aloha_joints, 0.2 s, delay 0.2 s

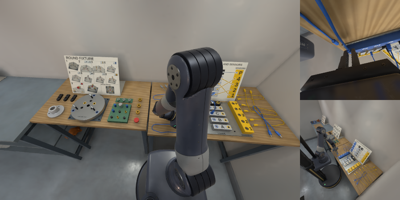R joints -24 34 120 -50 65 -26, 326 -48 58, -3 -77 -64, 100 -3 -1, 12. Torso joints 502. Base. Camera 17 159 662, 63 4 -78, 6 -100 0
[-0.424, 0.591, 2.096, -0.864, 1.132, -0.459, 0.11, 0.502, 0.000, 0.000, 0.000]

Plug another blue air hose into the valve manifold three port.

[-0.356, 0.409, 2.061, -0.760, 1.202, -0.647, 0.00, 0.502, 0.000, 0.000, 0.000]
